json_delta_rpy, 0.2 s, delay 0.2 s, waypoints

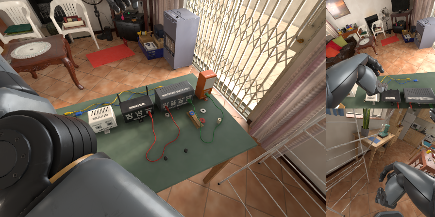R 415 -268 283, 28 -2 -96, -40 -91 -9, 7, tips 17 30 107, 25 63 109, 6 44 75, -13 40 67. L 460 401 498, 26 -13 -96, -18 -98 9, 30, tips 17 -23 123, 26 -70 124, 6 -70 124, -15 -70 121. Base. Head 35 50. Camera 113 44 614, 53 37 -77, 57 -82 0

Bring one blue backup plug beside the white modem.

{"right": {"position": {"x": -0.1, "y": 0.0, "z": 0.0}, "rotation": {"roll": -0.3, "pitch": 0.0, "yaw": -0.3}, "thumb": {"thumb_x": 0.1, "thumb_y": -0.4, "thumb_z": 0.2}, "index": {"index_x": -0.2, "index_y": -0.2, "index_z": -0.4}, "middle": {"middle_x": 0.0, "middle_y": 0.2, "middle_z": -1.0}, "ring": {"ring_x": -0.2, "ring_y": 0.4, "ring_z": -1.1}}, "left": {"position": {"x": -0.3, "y": 0.3, "z": 0.2}, "rotation": {"roll": -0.2, "pitch": 0.3, "yaw": -0.8}, "grip": 0.38, "thumb": {"thumb_x": 0.0, "thumb_y": 10.0, "thumb_z": 1.5}, "index": {"index_x": 1.5, "index_y": -12.1, "index_z": 2.5}, "middle": {"middle_x": 0.0, "middle_y": 11.0, "middle_z": -9.0}, "ring": {"ring_x": 0.5, "ring_y": 7.5, "ring_z": -4.5}}, "head": {"pan": -0.1, "tilt": 0.0}}
